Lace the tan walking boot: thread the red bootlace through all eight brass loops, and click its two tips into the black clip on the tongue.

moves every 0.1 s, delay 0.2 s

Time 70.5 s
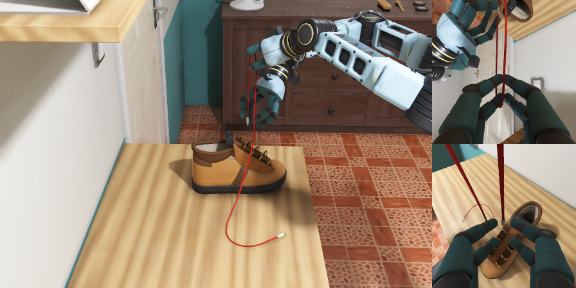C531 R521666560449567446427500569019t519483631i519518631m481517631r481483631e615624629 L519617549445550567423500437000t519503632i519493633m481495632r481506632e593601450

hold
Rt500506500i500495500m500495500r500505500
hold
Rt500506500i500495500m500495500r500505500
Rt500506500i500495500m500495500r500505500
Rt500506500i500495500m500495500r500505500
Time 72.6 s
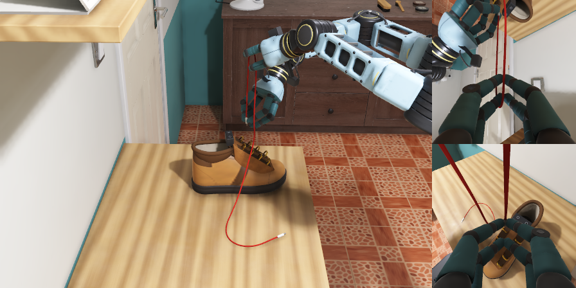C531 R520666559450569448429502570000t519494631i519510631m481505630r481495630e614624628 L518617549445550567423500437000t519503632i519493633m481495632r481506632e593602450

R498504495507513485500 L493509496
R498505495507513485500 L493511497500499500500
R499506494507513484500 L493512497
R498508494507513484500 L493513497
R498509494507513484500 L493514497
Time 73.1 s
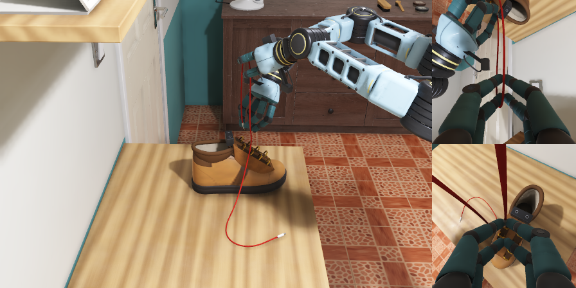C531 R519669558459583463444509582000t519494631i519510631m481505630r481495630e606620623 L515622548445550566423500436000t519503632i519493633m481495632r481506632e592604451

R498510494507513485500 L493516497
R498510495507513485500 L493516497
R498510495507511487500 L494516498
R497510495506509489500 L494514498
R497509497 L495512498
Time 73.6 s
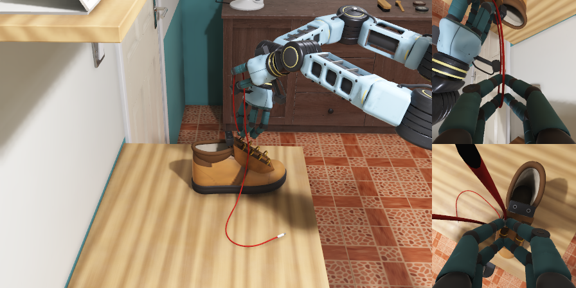C531 R518674556475594478464512593000t519494631i519510631m481505630r481495630e596616613 L511629547445550566423500436000t519503632i519493633m481495632r481506632e591608452

R498508498502503497500 L495510498
R498507499 L496508499
R498505499 L497506499
R499503499 L499504499
L500502498
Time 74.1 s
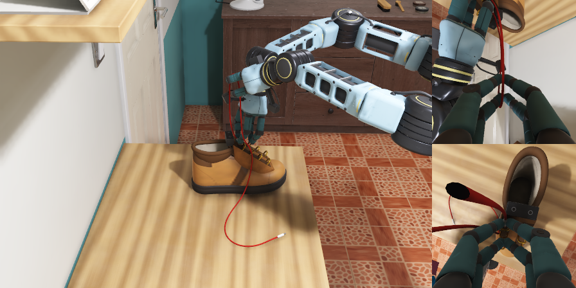C531 R517678556482597484471511595000t519494631i519510631m481505630r481495630e591617606 L507634547445550566423500436000t519503632i519493633m481495632r481506632e590612453

R501500499
hold
L502499499
hold
hold
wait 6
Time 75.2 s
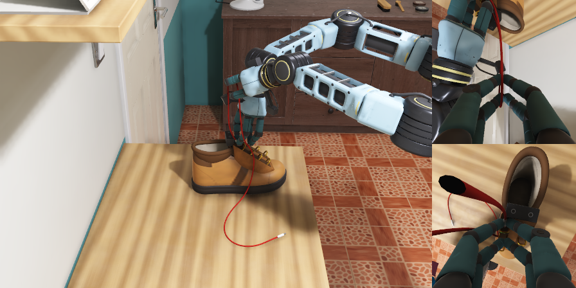C531 R516679556481597484471510595000t519494631i519510631m481505630r481495630e591617606 L507635547445550566423500436000t519503632i519493633m481495632r481506632e589613453

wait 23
R502500499 L503501499
R504501499e500498499 L504503500
R506503500 L505506500
R507504500 L506508501
R506504500 L506509501
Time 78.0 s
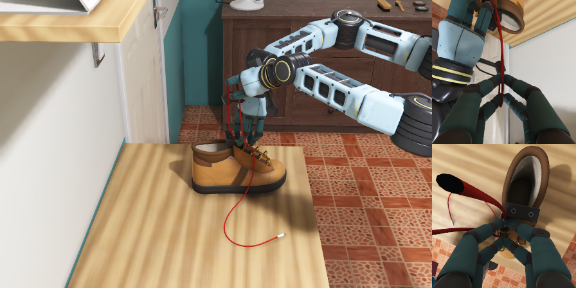C531 R516679556481597484471510595000t519494631i519510631m481505630r481495630e591617606 L507635547445550566423500436000t519503632i519493633m481495632r481506632e589613453

R506504499 L506509501
L504506500
L503503499
R502501500t500508496i500485493m500490495r500510495
Rt500499498i500496497m500501499r500499499 L502500499
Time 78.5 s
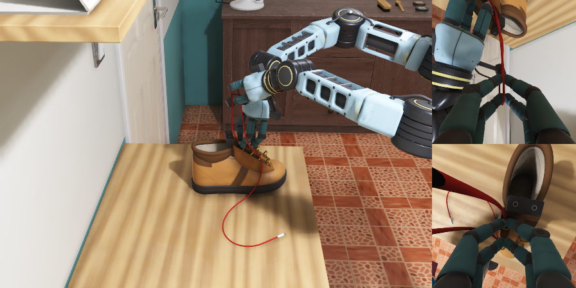C531 R519681556481597484471510595000t519494631i519510631m481505630r481495630e592617607 L509639548444550566423500436000t519503632i519493633m481495632r481506632e589613452

Rt500492500i500504500m500509501r500491501
R502500499t500492500i500506500m500509501r500491501
Rt500493500
Rt500497501i500507501
hold
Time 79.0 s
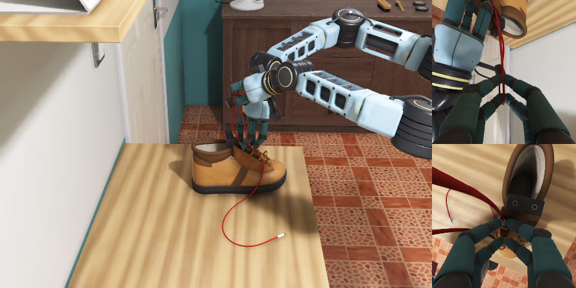C531 R519681556481597484471510595007t519487631i519511630m481511630r481489630e592617608 L509640548445550566423500436000t519503632i519493633m481495632r481506632e589614452

Rt500501500i500505501
hold
R501499500t500500499i500505501m500501500r500499500
R501498500t500499500
R501497500t500497500i500507501m500503500r500497500
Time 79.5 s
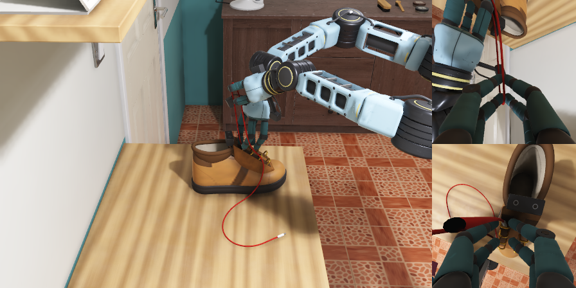C531 R519681556481597484471510595014t519485631i519515630m481515631r481485631e592617607 L509640548445550566423500436000t519503632i519493633m481495632r481506632e589614452

R502496500
R503495500i500505501
R505492500i500501500
R506489501i500497500
R507488502499500503500
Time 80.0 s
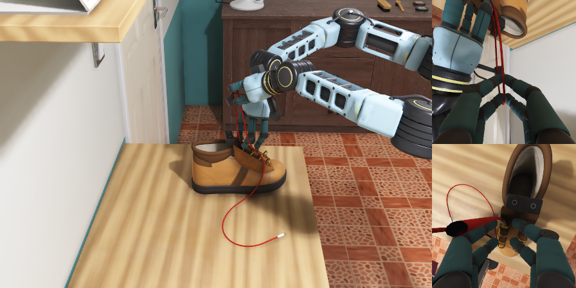C531 R519680556481597484471510595023t519482631i519521631m481518631r481482631e592616608 L509640548445550566423500436000t519503632i519493633m481495632r481506632e589614452

R508488502499501506500t500498500i500499500m500502500r500498500
R509490501498502511500
R510492501498502515500
R511493500497503519500
R511494500497503520500
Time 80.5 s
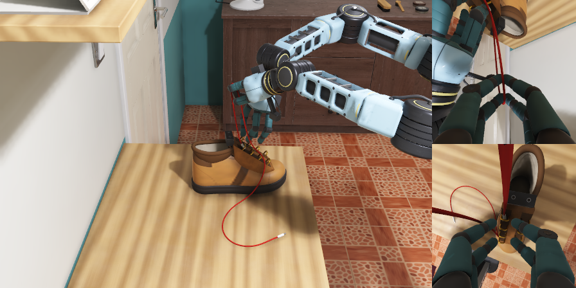C531 R521676557475595483472509595022t519481631i519520631m481519631r481481631e596615613 L509640548445550566423500436000t519503632i519493633m481495632r481506632e589614452

R511494500497503521500
R511495500497502521500
R511495499497502521500
R511495499497503521500e520509517
R511495499497503521500e518510514
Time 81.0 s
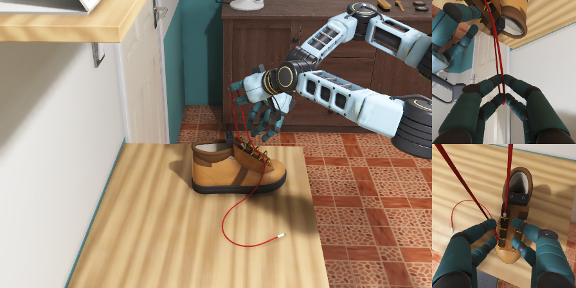C531 R525673558449584482474505596023t519480631i519520631m481520631r481480631e607617623 L509640548445550566423500436000t519503632i519493633m481495632r481506632e589614452

R511495499497503521500e516512512
R510496499497502519500e513513509
R509496499497502516500
R506497499498501511500
R504498499499500507500
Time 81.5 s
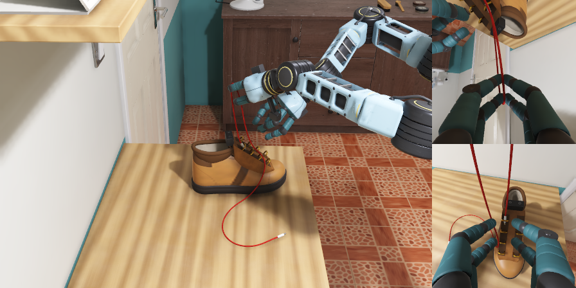C531 R529671558423561481477501597023t519480631i519520631m481520631r481480631e615622629 L509640548445550566423500436000t519503632i519493633m481495632r481506632e589614452

R502499499500500503500
hold
R501499500
hold
hold
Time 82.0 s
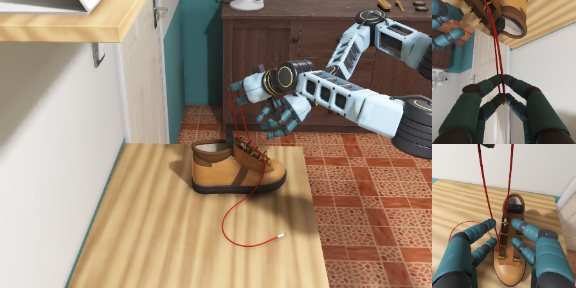C531 R530670558417552481478500598023t519480631i519520631m481520631r481480631e617624630 L509640548445550566423500436000t519503632i519493633m481495632r481506632e589614452

hold
L502501498
L502503498
L502506497
L503508497
L503510497
L503509497
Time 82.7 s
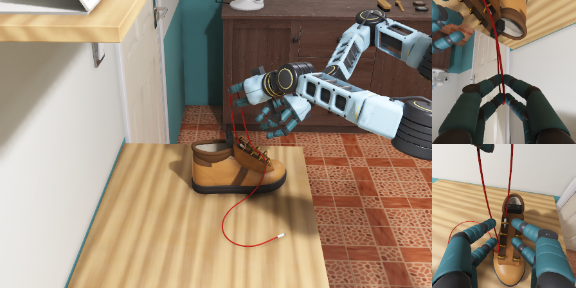C531 R530670558417552481478500598023t519480631i519520631m481520631r481480631e617624630 L509641547445550566423500436000t519503632i519493633m481495632r481506632e589614452

L503507498
L502504498
hold
hold
L502499499
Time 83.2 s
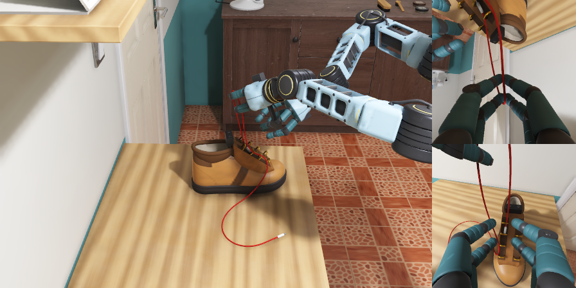C531 R530670558417552481478500598023t519480631i519520631m481520631r481480631e617624630 L510645547445550566423500436000t519503632i519493633m481495632r481506632e589615451

hold
hold
hold
hold
hold
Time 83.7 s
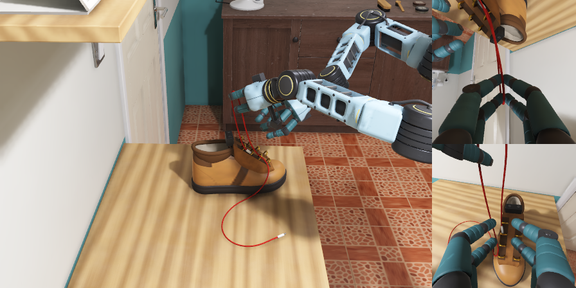C531 R530670558417552481478500598023t519480631i519520631m481520631r481480631e617624630 L510645547445550566423500436000t519503632i519493633m481495632r481506632e589615451

hold
hold
hold
hold
hold
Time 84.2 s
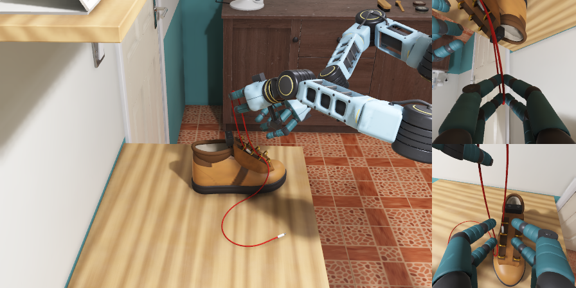C531 R530670558417552481478500598023t519480631i519520631m481520631r481480631e617624630 L510645547445550566423500436000t519503632i519493633m481495632r481506632e589615451

hold
hold
hold
hold
hold
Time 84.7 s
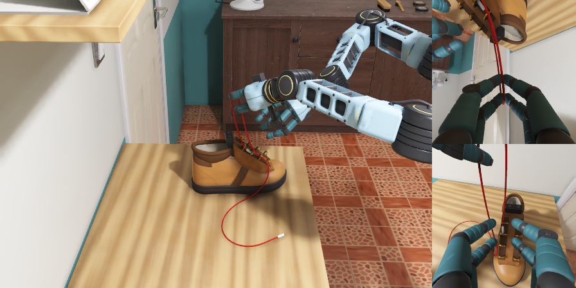C531 R530670558417552481478500598023t519480631i519520631m481520631r481480631e617624630 L510645547445550566423500436000t519503632i519493633m481495632r481506632e589615451

hold
hold
hold
hold
hold
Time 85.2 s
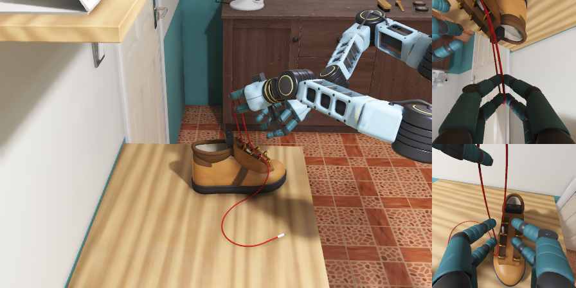C531 R530670558417552481478500598023t519480631i519520631m481520631r481480631e617624630 L510645547445550566423500436000t519503632i519493633m481495632r481506632e589615451

hold
hold
hold
hold
hold
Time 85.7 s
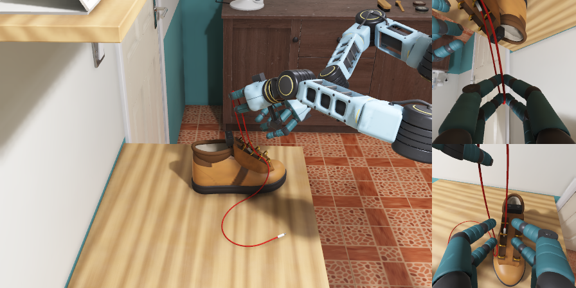C531 R530670558417552481478500598023t519480631i519520631m481520631r481480631e617624630 L510645547445550566423500436000t519503632i519493633m481495632r481506632e589615451

hold
hold
hold
hold
hold
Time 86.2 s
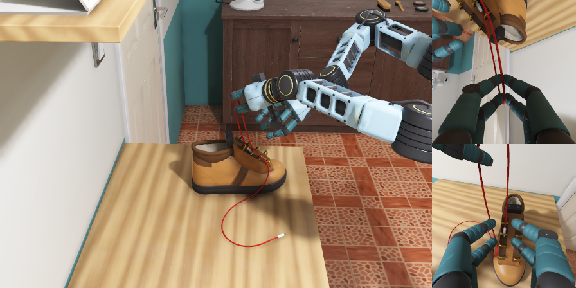C531 R530670558417552481478500598023t519480631i519520631m481520631r481480631e617624630 L510645547445550566423500436000t519503632i519493633m481495632r481506632e589615451

hold
L501499499
L500499499
L499499499
L498499498
L497499498
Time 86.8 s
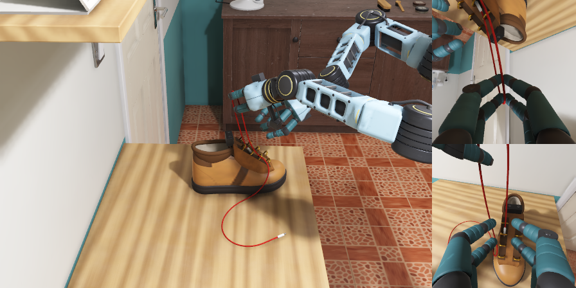C531 R530670558417552481478500598023t519480631i519520631m481520631r481480631e617624630 L509645547445550566423500436000t519503632i519493633m481495632r481506632e589615451

L496498498
L496498498
L496498498
L496499498
L496499499
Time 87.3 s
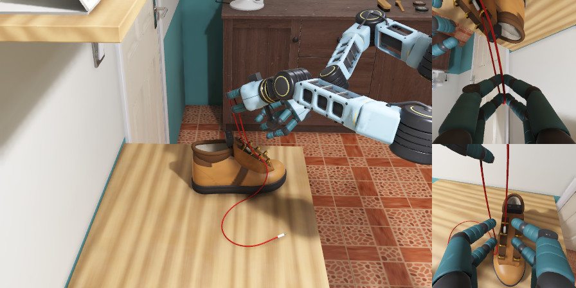C531 R530670558417552481478500598023t519480631i519520631m481520631r481480631e617624630 L507644547445550566423500436000t519503632i519493633m481495632r481506632e589616452

L496498499
L496498499
L496498498
L496498498
L497498498
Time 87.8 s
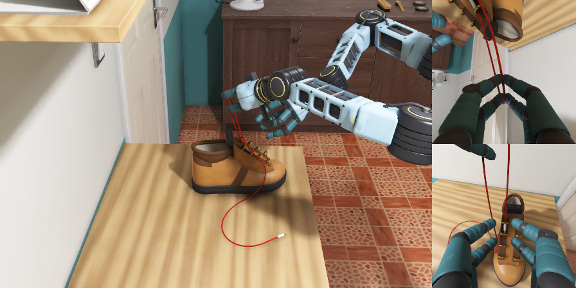C531 R530670558417552481478500598023t519480631i519520631m481520631r481480631e617624630 L504644547445550566423500436000t519503632i519493633m481495632r481506632e588618454

L497499498
L497499498
L498499499
L499498499
L500498499
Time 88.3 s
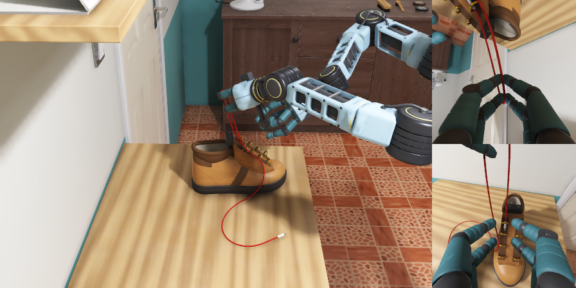C531 R530670558417552481478500598023t519480631i519520631m481520631r481480631e617624630 L502644546445550566423500436000t519503632i519493633m481495632r481506632e588619456

hold
L501499498
hold
hold
hold
hold
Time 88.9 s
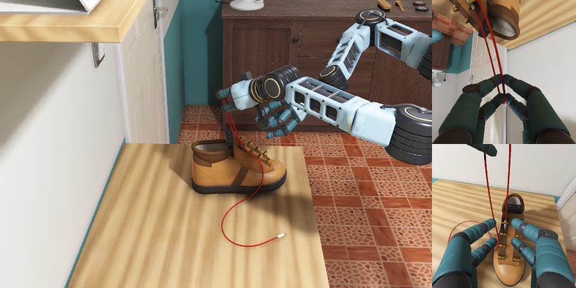C531 R530670558417552481478500598023t519480631i519520631m481520631r481480631e617624630 L501643546445550566423500436000t519503632i519493633m481495632r481506632e588620457

L502500499
hold
L502501499
L502502499
L502503499
L502504499
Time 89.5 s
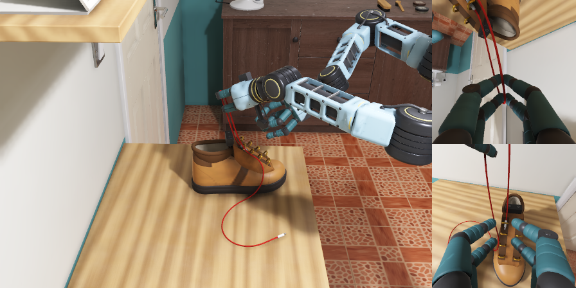C531 R530670558417552481478500598023t519480631i519520631m481520631r481480631e617624630 L501644546445550566423500436000t519503632i519493633m481495632r481506632e588620457

L502504499
L502504498
L502504498
L502504499
L502504499
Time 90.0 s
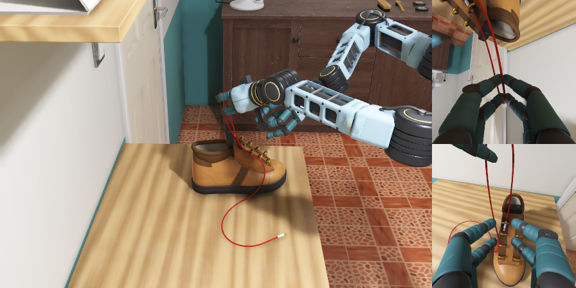C531 R530670558417552481478500598023t519480631i519520631m481520631r481480631e617624630 L502646546445550566423500436000t519503632i519493633m481495632r481506632e588621457

L502504499
L502504499
L502504499
L502504499
L502504499
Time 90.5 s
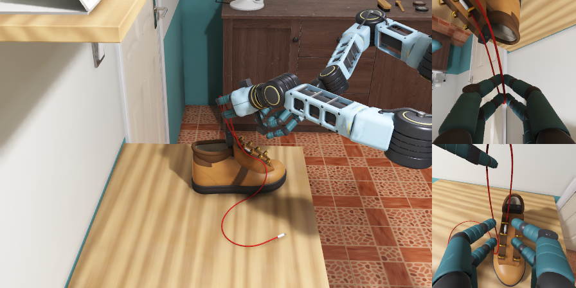C531 R530670558417552481478500598023t519480631i519520631m481520631r481480631e617624630 L502648546445550566423500436000t519503632i519493633m481495632r481506632e588622457

hold
L502502498
hold
hold
hold
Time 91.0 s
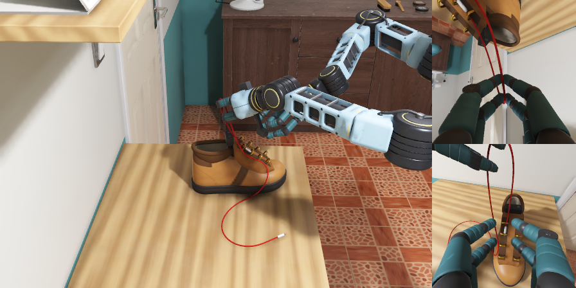C531 R530670558417552481478500598023t519480631i519520631m481520631r481480631e617624630 L502650546445550566423500436000t519503632i519493633m481495632r481506632e588622456

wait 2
L502500499
hold
L502501499
L502502498
L502503497
L502504497
L502504497
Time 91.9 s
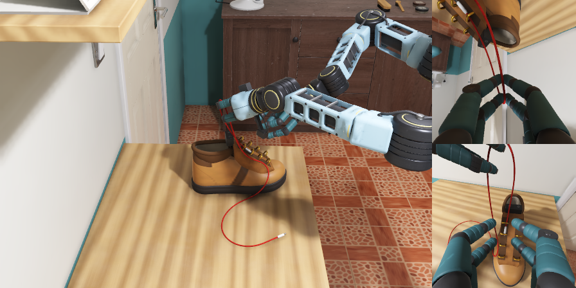C531 R530670558417552481478500598023t519480631i519520631m481520631r481480631e617624630 L502651546445550566423500436000t519503632i519493633m481495632r481506632e588623456

L502504497
L502504497
L502503498
L502503498
hold
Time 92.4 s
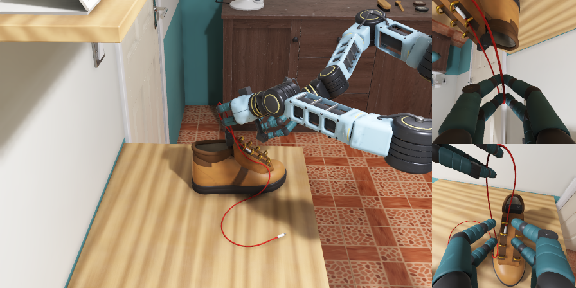C531 R530670558417552481478500598023t519480631i519520631m481520631r481480631e617624630 L502653545445550566423500436000t519503632i519493633m481495632r481506632e588623455

L502501498
hold
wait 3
L502498499
L502497499
L502494499
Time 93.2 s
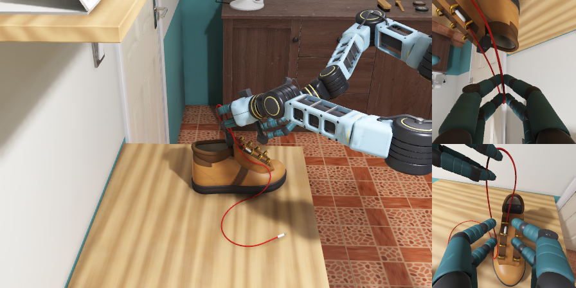C531 R530670558417552481478500598023t519480631i519520631m481520631r481480631e617624630 L502654545445550566423500436000t519503632i519493633m481495632r481506632e588624455

L502492499
L502490499
L502489498
L502489498
L502488498
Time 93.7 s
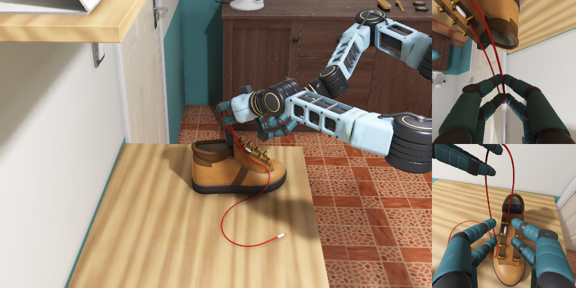C531 R530670558417552481478500598023t519480631i519520631m481520631r481480631e617624630 L502652545445550566423500436000t519503632i519493633m481495632r481506632e588623455

L502488499
L502489499
L502491499
L502493498
L501495498
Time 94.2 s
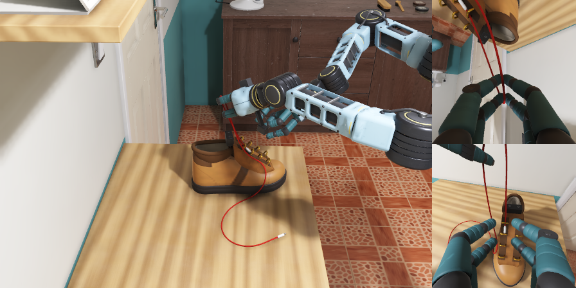C531 R530670558417552481478500598023t519480631i519520631m481520631r481480631e617624630 L502647545445550566423500436000t519503632i519493633m481495632r481506632e588621455

hold
L501498499
L502499499
hold
hold
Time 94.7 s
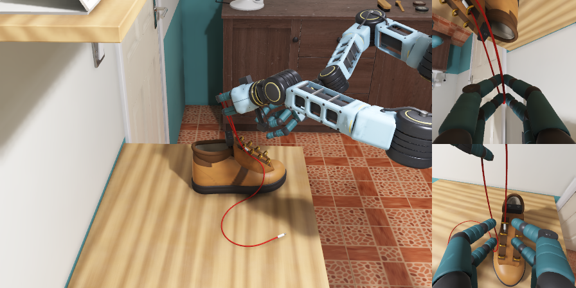C531 R530670558417552481478500598023t519480631i519520631m481520631r481480631e617624630 L502645544445550566423500436000t519503632i519493633m481495632r481506632e588620455

hold
hold
L502500499
L502502499
L502503499
L502504499
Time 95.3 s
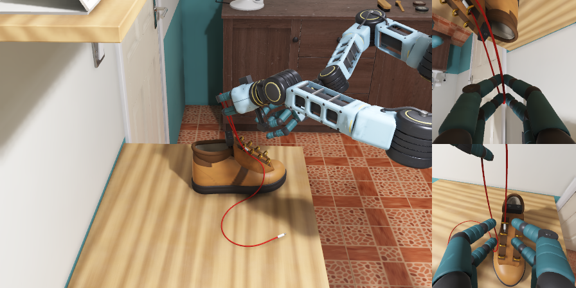C531 R530670558417552481478500598023t519480631i519520631m481520631r481480631e617624630 L502645544445550566423500436000t519503632i519493633m481495632r481506632e588620455

L502505499
L502505499
L502505499
L502505498
L502506498
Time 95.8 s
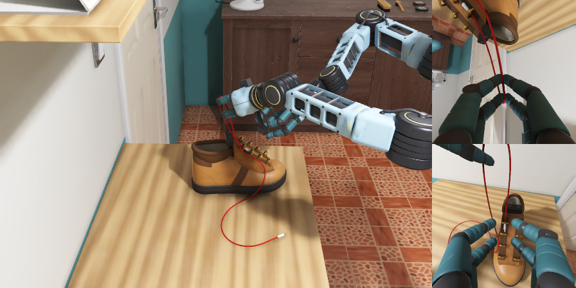C531 R530670558417552481478500598023t519480631i519520631m481520631r481480631e617624630 L502647545445550566423500436000t519503632i519493633m481495632r481506632e588621455

L502505499
L502505499
L502504499
L502503499
hold
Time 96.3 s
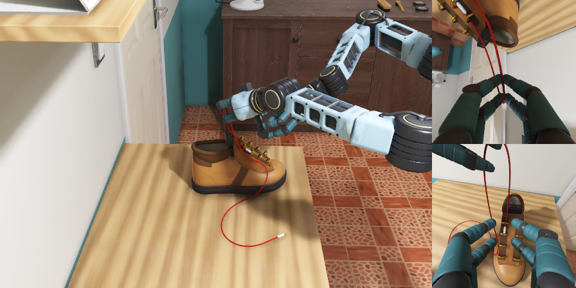C531 R530670558417552481478500598023t519480631i519520631m481520631r481480631e617624630 L502650544445550566423500436000t519503632i519493633m481495632r481506632e588622454

hold
L502500499
hold
hold
hold
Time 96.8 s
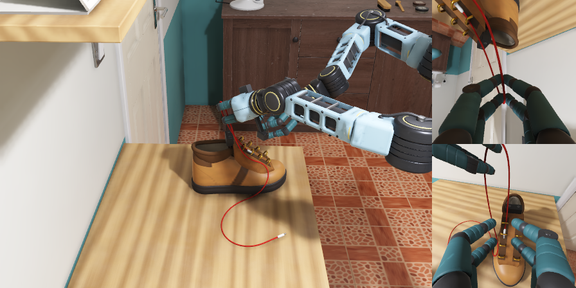C531 R530670558417552481478500598023t519480631i519520631m481520631r481480631e617624630 L502651545445550566423500436000t519503632i519493633m481495632r481506632e588623454

hold
hold
L502501499
L502502498
L503504498
L503505498
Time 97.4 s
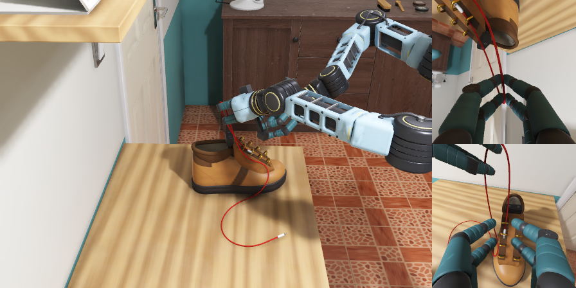C531 R530670558417552481478500598023t519480631i519520631m481520631r481480631e617624630 L502651545445550566423500436000t519503632i519493633m481495632r481506632e588623454

L504506499
L504506499
L504505499
L504506499
L504506499
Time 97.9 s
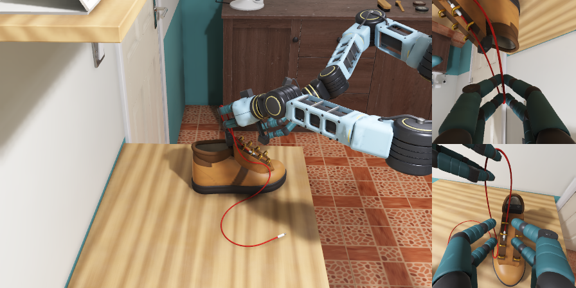C531 R530670558417552481478500598023t519480631i519520631m481520631r481480631e617624630 L502654544445550566423500436000t519503632i519493633m481495632r481506632e588623454

L504506499
L504506499
L504506499
L504505498
L503504498
